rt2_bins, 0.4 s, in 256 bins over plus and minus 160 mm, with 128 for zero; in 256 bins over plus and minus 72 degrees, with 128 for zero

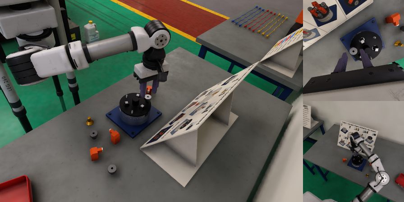R 715 182 972, 0 0 -100, -22 -97 0, 39. Base. Camera 1065 -232 1467, -44 55 -71, 70 70 12

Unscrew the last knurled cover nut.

0 128 128 124 129 128 101 165 128 128 128
